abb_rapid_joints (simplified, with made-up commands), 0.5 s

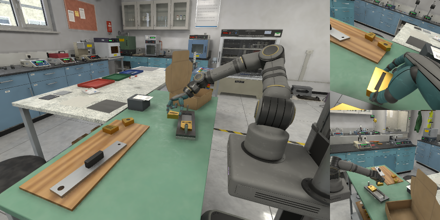R joints 99 49 73 113 -2 32 -30, 451 -135 884, 1 50 -87, 100 1 2, 33, tips 12 9 105, 12 71 105, 5 38 53. Torso joints 481. Base. Camera 253 618 1224, 29 -88 -39, -95 -32 2
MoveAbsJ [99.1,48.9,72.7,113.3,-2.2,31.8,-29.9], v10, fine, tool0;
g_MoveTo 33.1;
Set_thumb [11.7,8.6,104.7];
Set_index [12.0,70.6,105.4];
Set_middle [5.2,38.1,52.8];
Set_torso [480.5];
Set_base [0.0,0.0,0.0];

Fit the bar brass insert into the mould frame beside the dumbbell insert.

MoveAbsJ [108.3,54.8,71.8,109.8,-5.0,45.7,-41.9], v200, fine, tool0;
g_MoveTo 17.8;
Set_thumb [13.7,28.6,101.8];
Set_index [14.5,49.8,102.5];
Set_middle [5.2,37.6,53.5];
Set_base [0.0,0.1,0.0];
